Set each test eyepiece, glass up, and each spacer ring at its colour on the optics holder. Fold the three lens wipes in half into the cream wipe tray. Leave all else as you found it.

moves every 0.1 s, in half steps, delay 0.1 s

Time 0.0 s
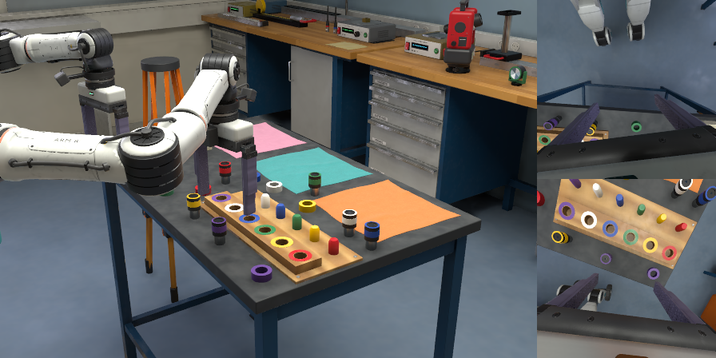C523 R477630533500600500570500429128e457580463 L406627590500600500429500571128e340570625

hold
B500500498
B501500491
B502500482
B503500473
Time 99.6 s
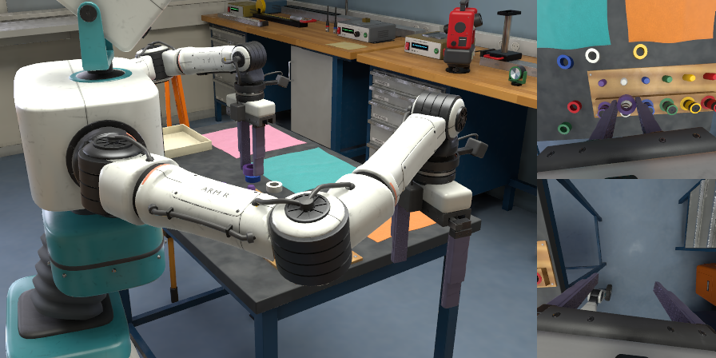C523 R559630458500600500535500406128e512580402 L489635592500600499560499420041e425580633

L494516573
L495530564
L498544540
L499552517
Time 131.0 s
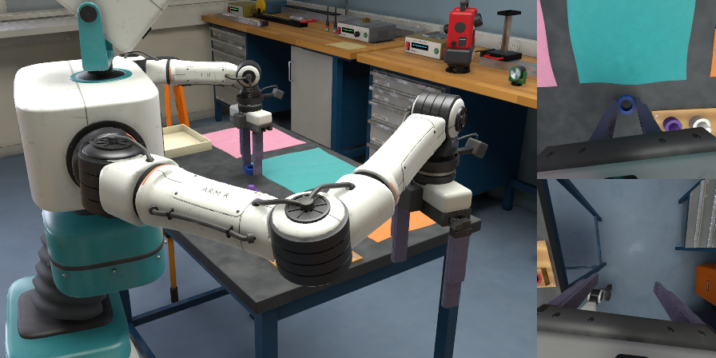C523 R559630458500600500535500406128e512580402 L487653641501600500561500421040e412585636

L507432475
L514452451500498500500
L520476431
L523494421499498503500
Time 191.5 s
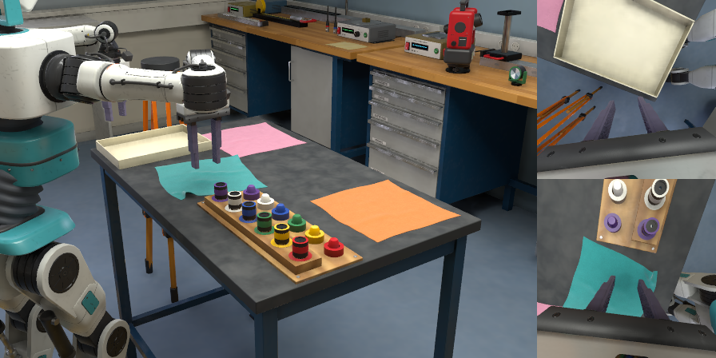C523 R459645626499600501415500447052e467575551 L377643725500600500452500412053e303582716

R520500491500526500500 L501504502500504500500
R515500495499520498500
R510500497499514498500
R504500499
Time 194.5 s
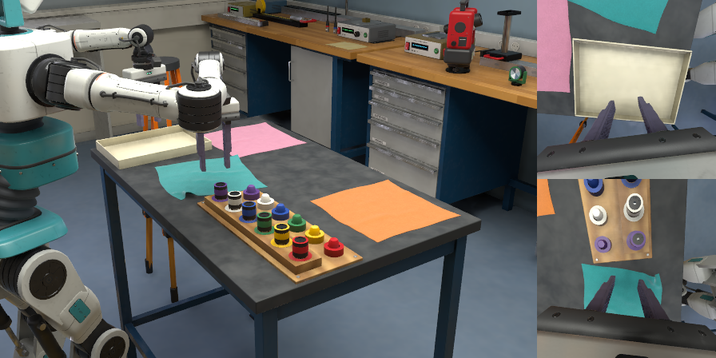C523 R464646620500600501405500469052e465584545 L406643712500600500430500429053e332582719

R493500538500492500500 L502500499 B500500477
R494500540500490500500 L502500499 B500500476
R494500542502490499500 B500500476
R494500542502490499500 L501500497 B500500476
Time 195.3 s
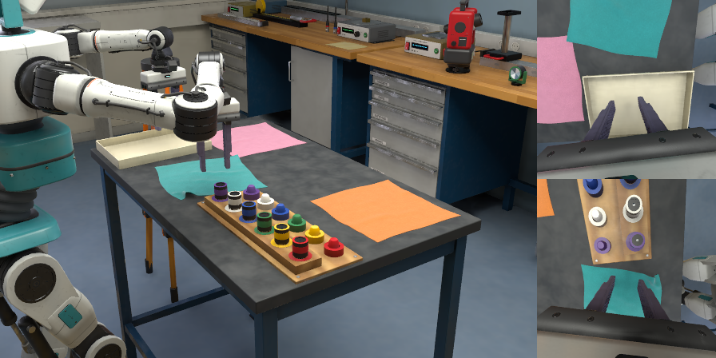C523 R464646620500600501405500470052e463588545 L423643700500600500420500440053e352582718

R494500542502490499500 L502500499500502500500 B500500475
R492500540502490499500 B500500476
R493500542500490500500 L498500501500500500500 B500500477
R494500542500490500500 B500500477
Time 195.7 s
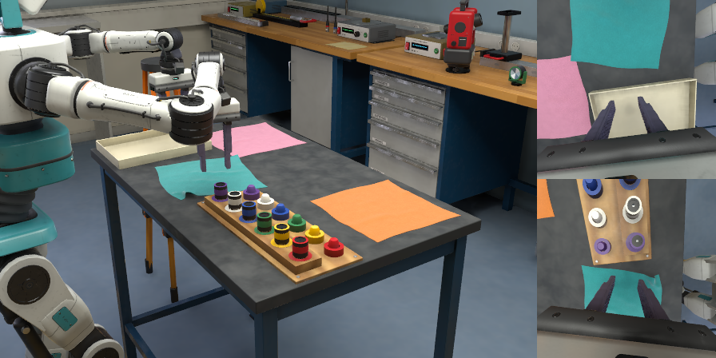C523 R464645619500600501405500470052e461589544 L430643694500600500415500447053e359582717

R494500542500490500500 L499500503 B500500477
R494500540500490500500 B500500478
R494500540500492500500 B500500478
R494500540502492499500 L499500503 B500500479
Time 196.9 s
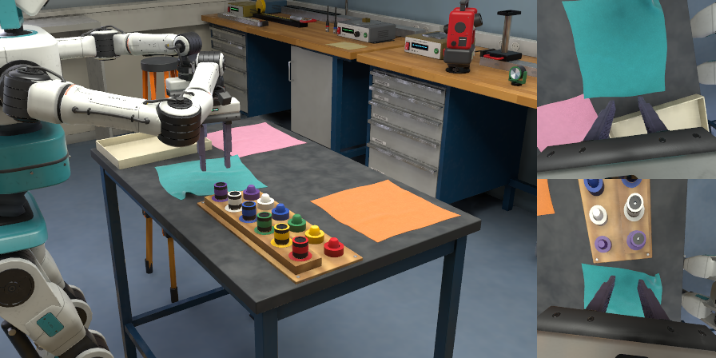C523 R464646621500600501405500469052e454591547 L445644676500600500407500463053e380582712

R496500527500494500500 L499500504 B500500487
R497500524500494500500 L499500504 B500500488
R497500522500494500500 L497500503 B500500490
R497500522499496498500 L497500503500498500500 B500500491
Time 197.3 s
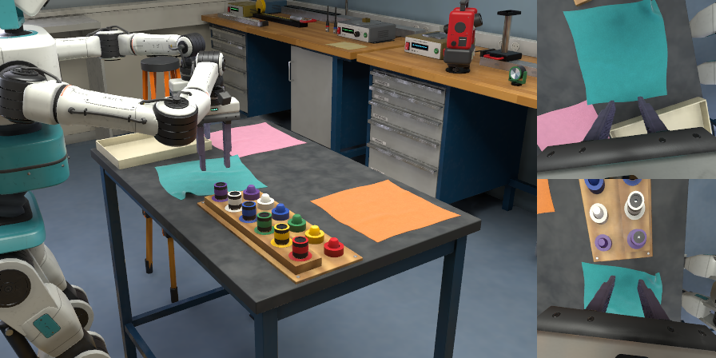C523 R464646621499600501405500468052e452591548 L447644673500600500406500466053e384582711

R498500520499496498500 L497500505 B500500492
R499500515500496500500 L497500505 B500500493
R498500513 L497500503 B500500494
R497500511502498499500 L497500503500498500500 B500500496
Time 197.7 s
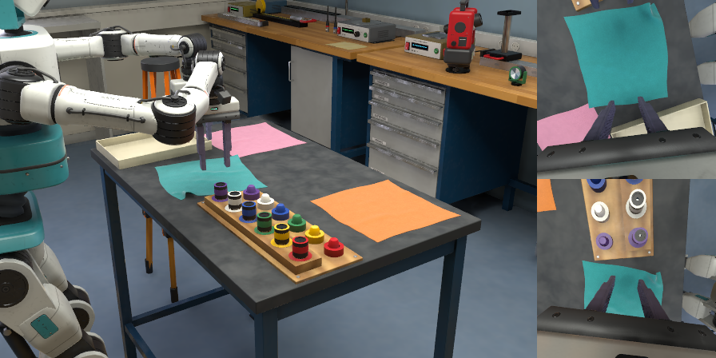C523 R464646622500600501405500468052e451591549 L448644671500600500406500467053e385582711

R499500511502498499500 L497500505 B500500497
R499500509500498500500 L497500505
R498500507500498500500 L497500505
R499500504500498500500 L497500505500498500500
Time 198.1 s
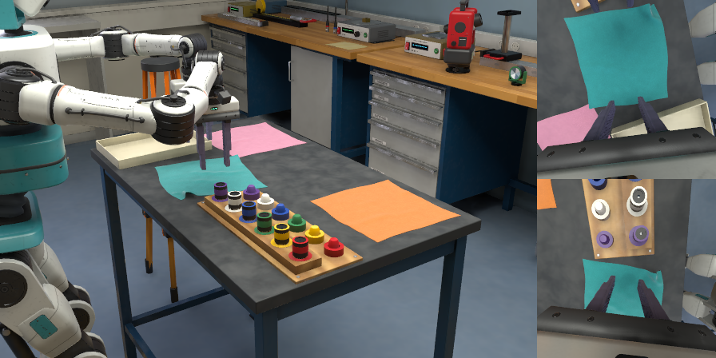C523 R464646624500600501406500467052e451591550 L448644671500600500406500467053e385582712

hold
R501500502
hold
hold
hold
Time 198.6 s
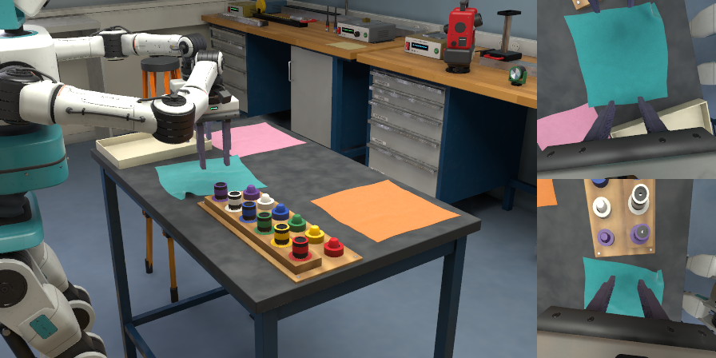C523 R464646624500600501406500466052e451591551 L448644672500600500406500466053e385582712

R500504500 L500506500
R500510500 L500512500
R503518501 L498520501
R503524501 L499526503
R503530501 L499532503
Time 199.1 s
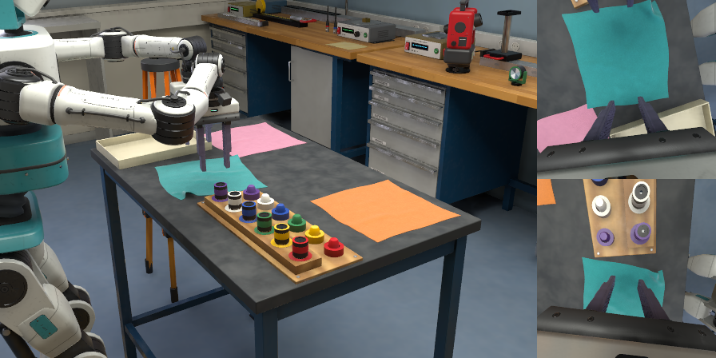C523 R464648624500600501406500466052e451592551 L447647672500600500406500466053e385584712

R503532501 L499536503
R503534501 L498538501
R503534501497500499500 L498538501
R500530500 L500536500
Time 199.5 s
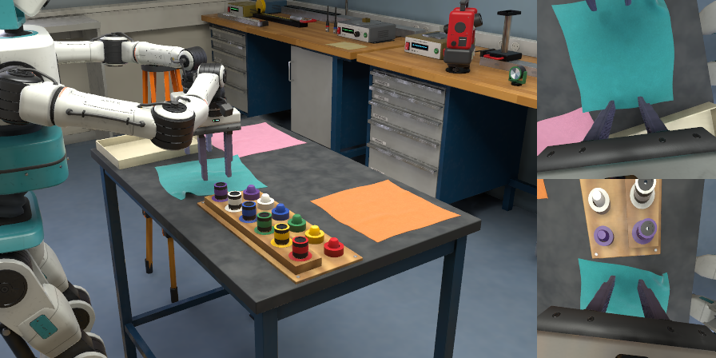C523 R465655625500600501406500467052e450595551 L447654672500600500406500466053e384587712

R500524500500498500500 L501528502
R500518500 L500522500
R500514500 L500514500
L500506500
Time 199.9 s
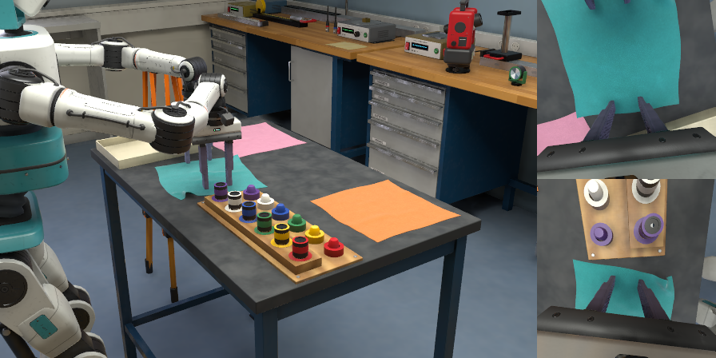C523 R465660625500600500406500466052e450597551 L447660672500600500406500466053e384590712

L500502500
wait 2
R500500500
R500502500 L500502500
R500506500
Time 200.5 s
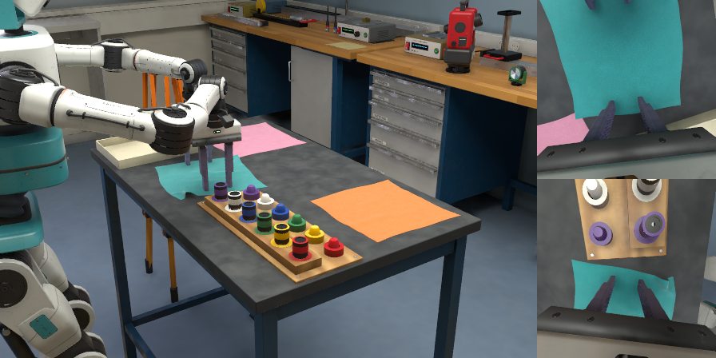C523 R465661625500600500406500466052e450597551 L447661672500600500406500466053e384591712

R500508500 L500502500
R500506500 L500502500
R500506500 L500504500
R500506500
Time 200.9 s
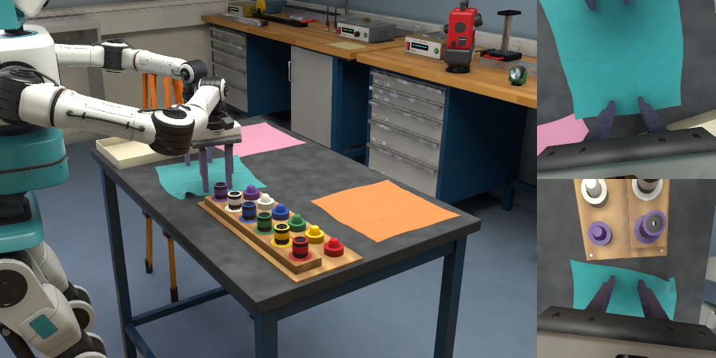C523 R465662625500600500406500466052e450598551 L447662672500600500406500466053e384591712

L500502500
hold
hold
L500502500
hold
L500504500
hold
L500506500
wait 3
L500504500
hold
hold
R500506500500500500492 L500504500500500500490
L500506500498500501490
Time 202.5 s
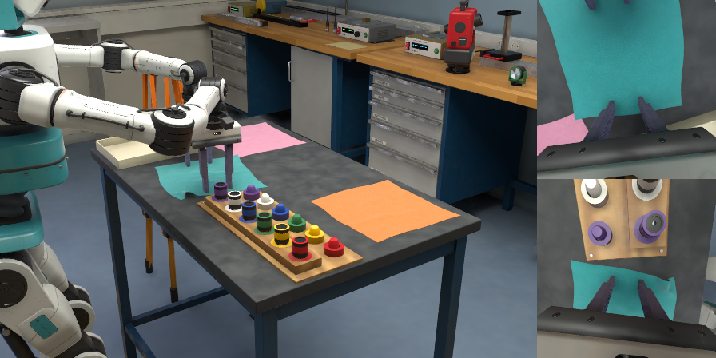C523 R465662625500600500406500466052e450598551 L447662672500600500406500466053e384591712

L500506500498500501490
hold
hold
hold
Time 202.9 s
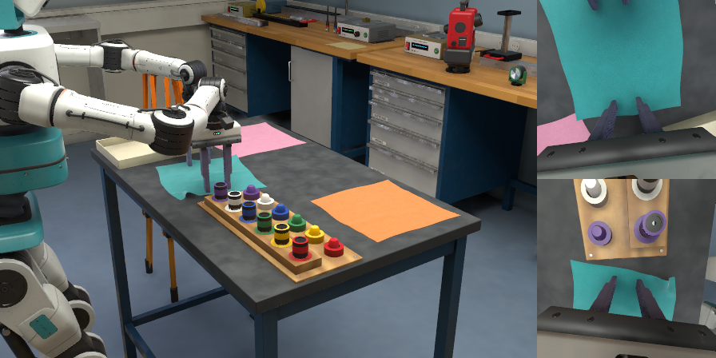C523 R464662625500600500406500466045e450598551 L447662672500600500406500466043e384591712

R500506500500500500492 L500504500500500500494
L500506500
hold
hold
R502506499500500500493 L500506500500500500492
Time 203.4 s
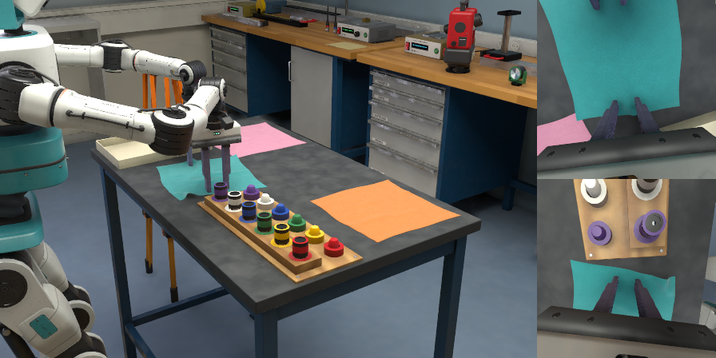C523 R464662625500600500406500466037e450598551 L447662672500600500406500466038e384591712

hold
hold
hold
R502508499500500500492 L501506502500500500493
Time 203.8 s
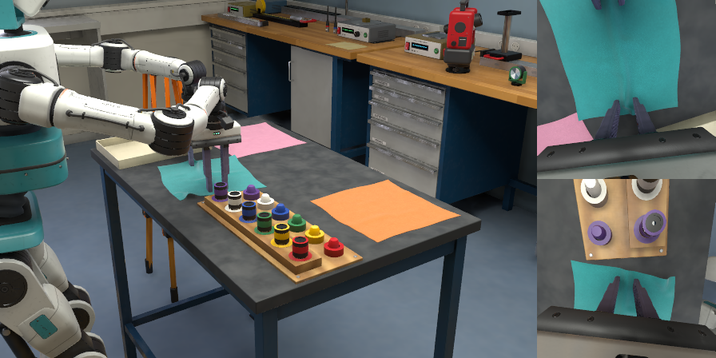C523 R464662625500600500406500466031e450598551 L447662672500600500406500466030e384591712

hold
R502506499
hold
R502506499500500500493 L501506502500500500492
hold
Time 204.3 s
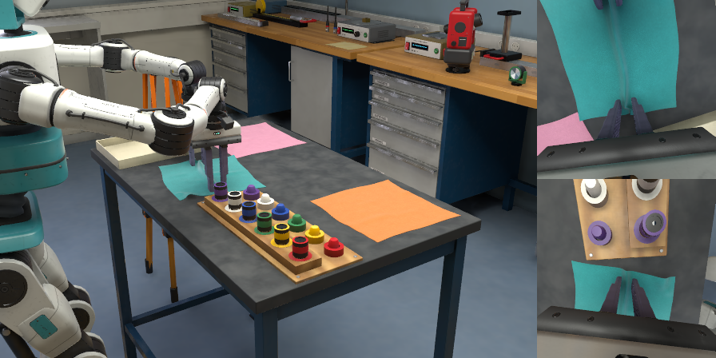C523 R464662625500600500406500466017e450598551 L447662672500600500406500466017e384591712

L503508501
hold
R500506500500500500492 L501506502500500500492
hold
R502508499
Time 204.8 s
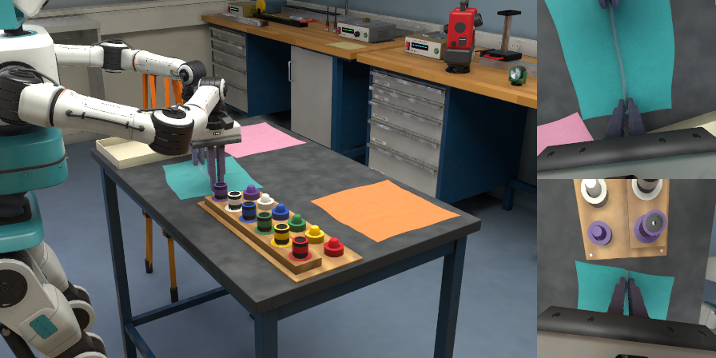C523 R464662625500600500406500466009e450598551 L447662672500600500406500466008e384591712

hold
R502506499500500500495 L501506502500500500495
hold
L501508502
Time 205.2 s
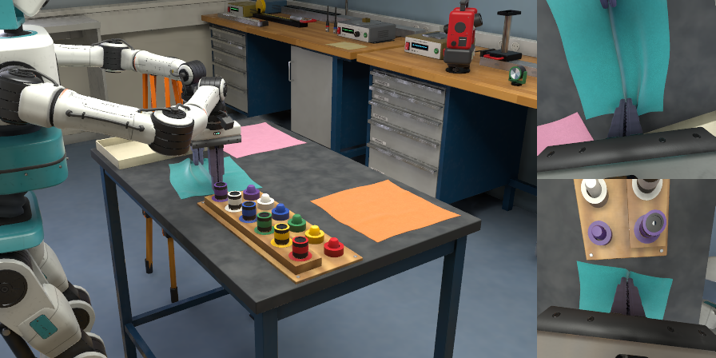C523 R465662625500600500406500466002e450598551 L447662672501600500406501466002e384591712

hold
R500508500
L501506502499500503490
hold
L501508502500500500500
R500506500
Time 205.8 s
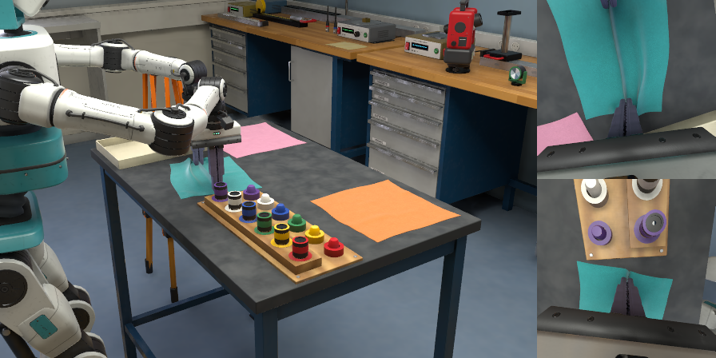C523 R464662625500600500406500466002e450598551 L447662672500600500406500466002e384591712

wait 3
L501506502
hold
R500508500
L501508502
hold
R502506499
hold
hold
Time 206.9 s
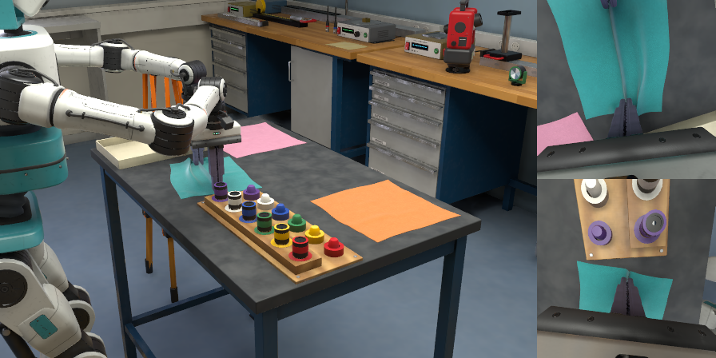C523 R465662625500600500406500466002e450598551 L447662672500600500406500466002e384591712

R500508500
L501506502
hold
R500506500 L501508502
hold
hold
hold
L501506502
hold
L501508502
hold
R502508499
hold
hold
R500506500
hold
hold
L501506502
hold
hold
R502508499 L501508502
hold
R500506500
hold
hold
hold
L501506502
R502508499
hold
R500506500 L503508501
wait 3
R500508500
L501506502
hold
hold
R502502499 L501502502
R500496500 L501496502
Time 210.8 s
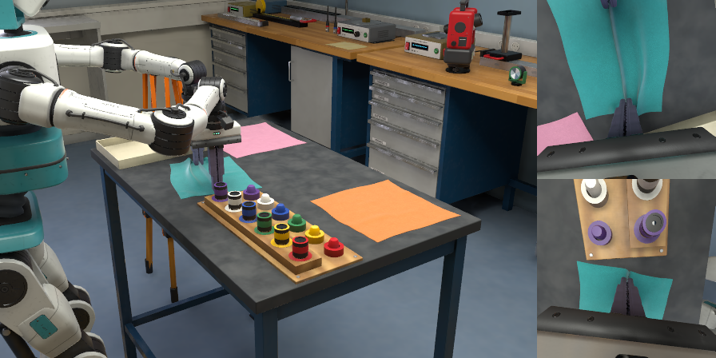C523 R464662625500600500406500466002e450598551 L447662672500600500406500466002e384591712

R500486500 L501488502500498500500
R499476498 L501478502
R499470498 L500470500
R502468499 L500466500
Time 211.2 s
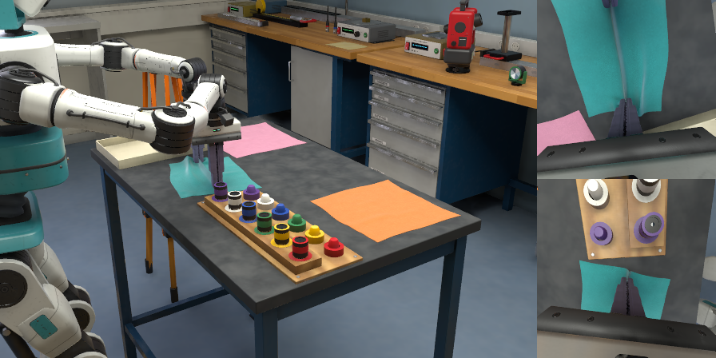C523 R464659625500600500406500466002e450596551 L447659672500600500406500465002e384589713

R502466499 L501466502
R500466500 L501466502
R500466500 L500466500
R500464500 L500466500
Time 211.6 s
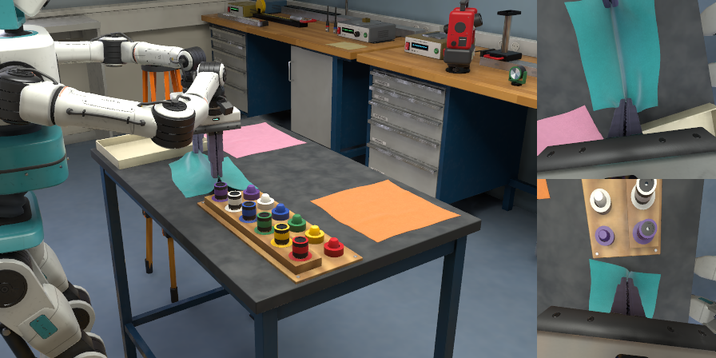C523 R464652625500600500406500466002e451593551 L447652672500600500406500465002e384586713

R500466500 L500466500
R502466499498498501500 L498466501
R509466501500490500500 L491466499501492502500
R514466506500482500500 L486464494501480502500
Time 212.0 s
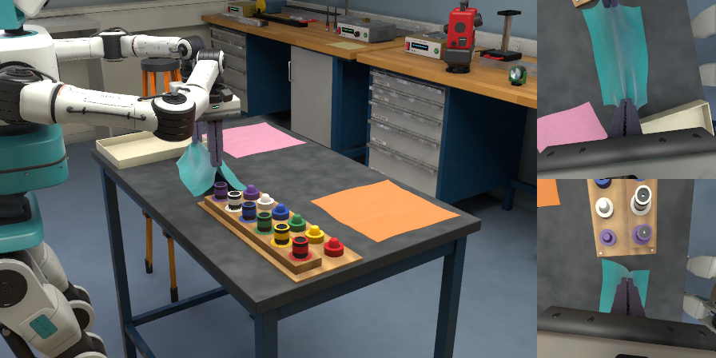C523 R465643625500600500407500464002e452588552 L447643672500600500407500464002e384582713

R519466507498476501500 L480466490501474502500
R521466508498472501500 L479466486500472500500
R523466505500470500500e502470514 L477466482500472500500
R522468503500470500500e502460506 L477468476500472500500
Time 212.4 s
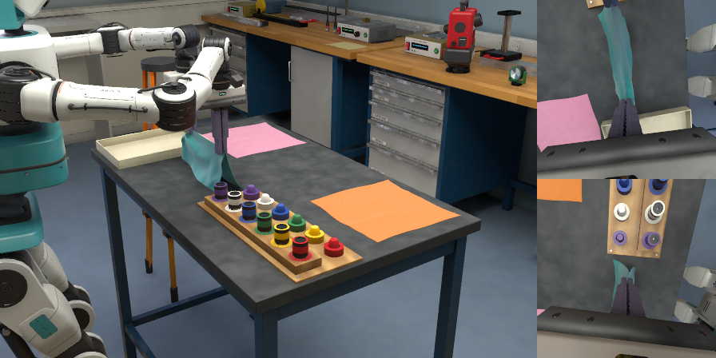C523 R469636627499600500415499447002e452583556 L443635669500600500416500446002e383579714

R521468502500472500500 L478470471501470502500
R521470500500472500500 L479470467501470502500
R520474496499470498500 L481472462500472500500
R517476493499470498500 L482476457500472500500e510474486
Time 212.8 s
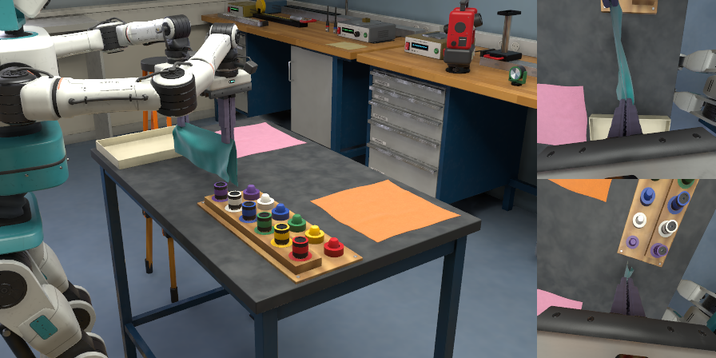C523 R474629627499600500429499429002e452577557 L438629662500600500430500429002e385576713

R516480491500472500500 L483482453501470502500e510462484
R516484491500472500500 L483486449501470502500e515468476
R515490489499470498500e498478488 L485488446500470500500
R513492487499470498500 L486490444498472501500
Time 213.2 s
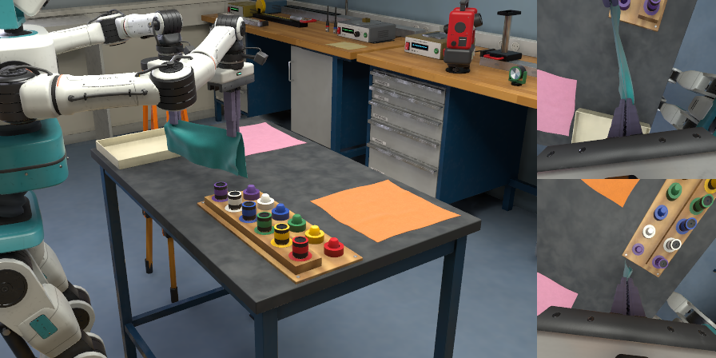C523 R477625625499600500447499415002e452573556 L435625652500600500447500415002e388569708

R511494488500472500500 L486494444498472501500
R511498488500472500500 L488498443501470502500
R509500489500472500500 L490500442500470500500
R507500489499472498500 L492500442500472500500
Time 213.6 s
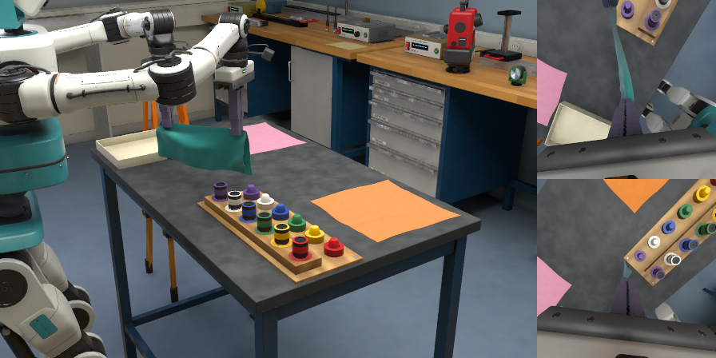C523 R479624622499600500467500405002e452572554 L432624639500600500468500405002e393568700

R505500490499474498500 L494500447500474500500
R504500492500478500500 L494500456500478500500
R503500495500484500500 L496500468498484501500
R503500497500490500500 L497500478498488501500
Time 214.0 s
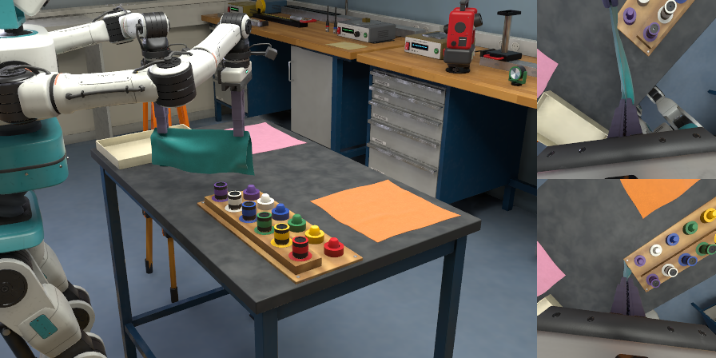C523 R480624621500600500485500401002e452572553 L431623628500600500485500401002e396566693

L499500490
R500500500499498498500 L499500496
hold
hold
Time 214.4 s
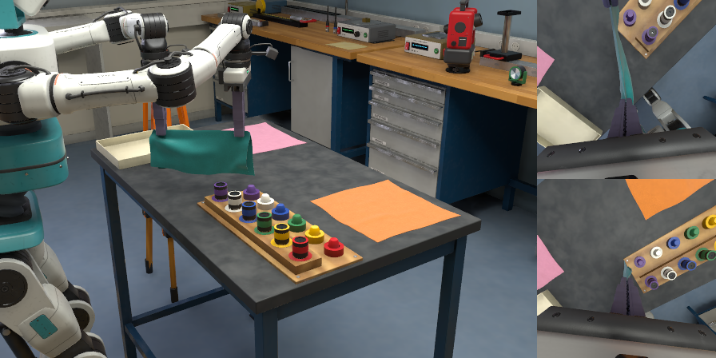C523 R481624620500600500489500401002e452572553 L431624626500600499489499401002e396566692

hold
hold
B500500504
B500500513
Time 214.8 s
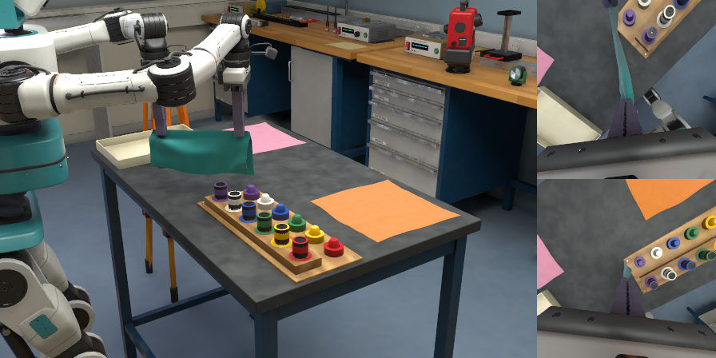C523 R481624620500600500489500401002e452572553 L431623626500600499489499401002e396566693

B500500525
L499500503 B500500538
R501500502 B500500549
L499500503 B500500558
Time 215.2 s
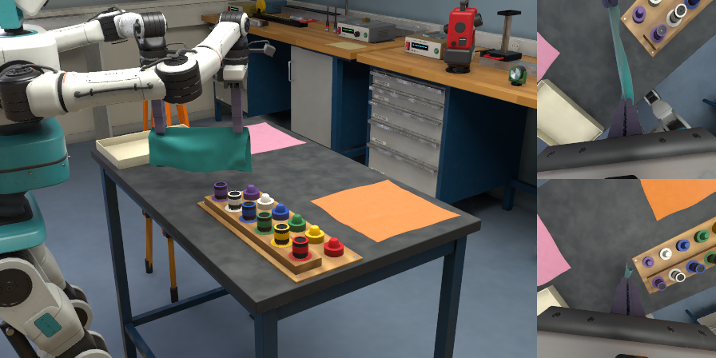C523 R479624630500600500496500400002e455572561 L429624632500600500496500400002e390566696

R501500502 B500500565
B500500570
R499500503 B500500574
B500500575
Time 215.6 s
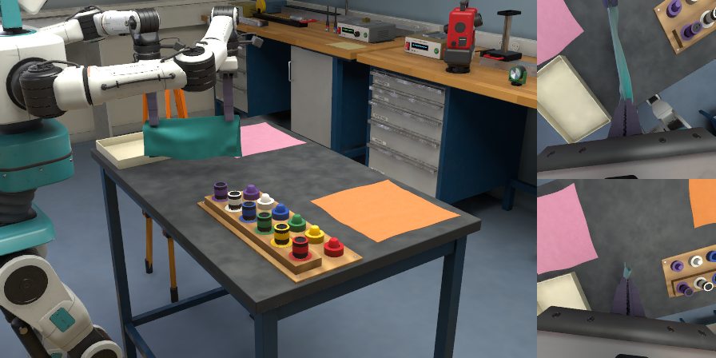C523 R469624661500600500518500402002e462572592 L420624652500600499519499402002e364566706

B500500573
B500500570
B500500564
R502500499 B500500556
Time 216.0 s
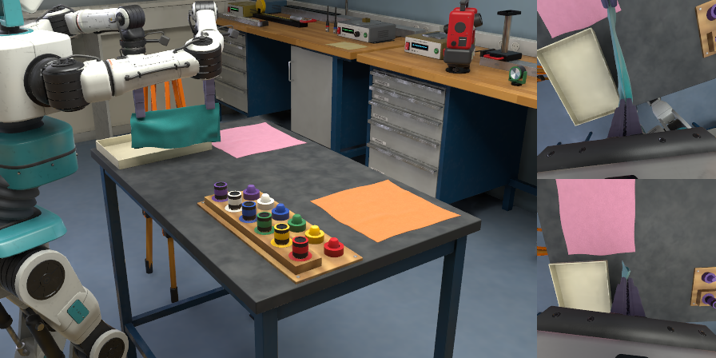C523 R454624686500600500537500407002e461572613 L408624667501600499538499407002e346567709

R502500499500500500500 B500500547
B500500536
R501500497 B500500524
R503500497 B500500512
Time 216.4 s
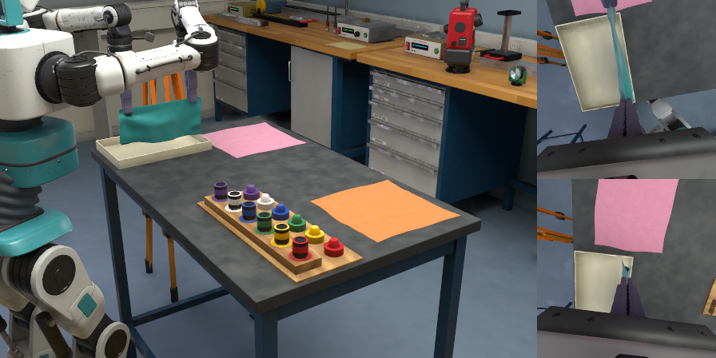C523 R440624703500600499552499414002e458572633 L397624677501600499552499414002e328566709

L501500497
hold
hold
hold
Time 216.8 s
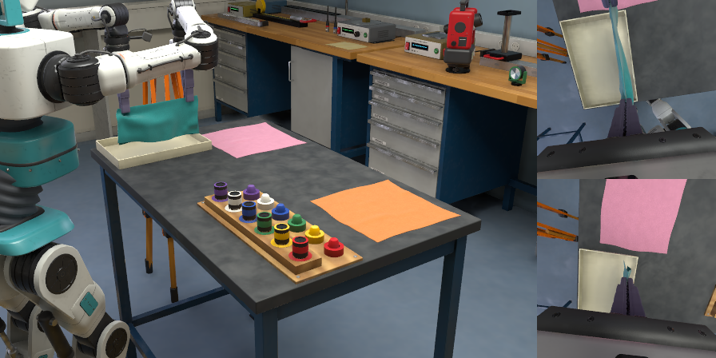C523 R439624704500600500553500415002e458572633 L396624678500600500553499415002e328566709

L500500500
hold
hold
hold
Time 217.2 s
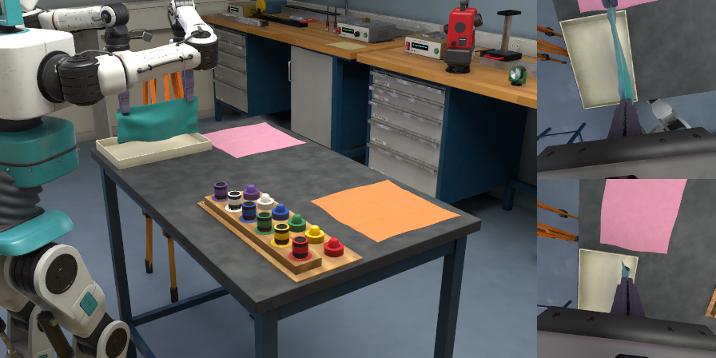C523 R439624704500600500553500415002e458572633 L396624678500600500553499415002e328566709

hold
hold
hold
hold
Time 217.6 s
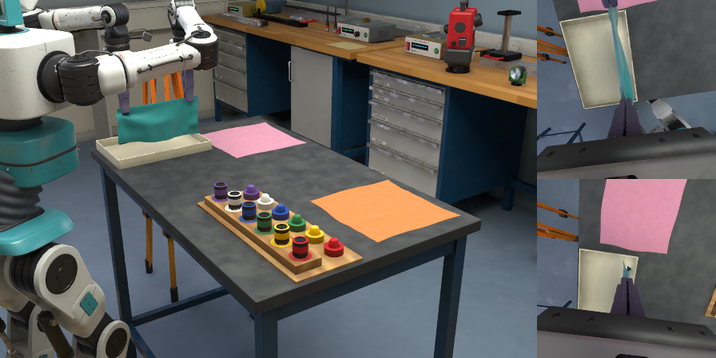C523 R439624704500600500553500415002e458572633 L396624678500600500553499415002e328566709

R500500500
hold
hold
hold
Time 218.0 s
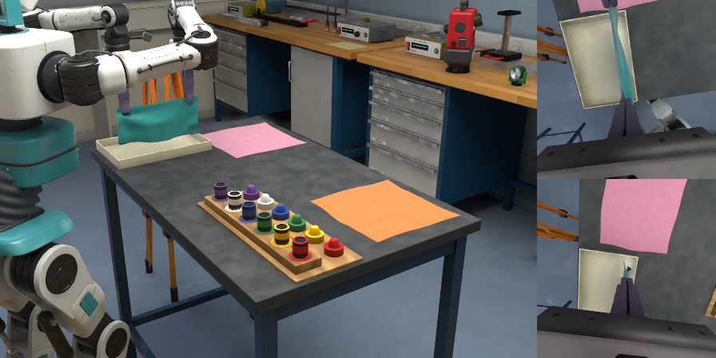C523 R439624704500600500553500415002e458572633 L396624678500600500553499415002e328566709

hold
hold
hold
hold
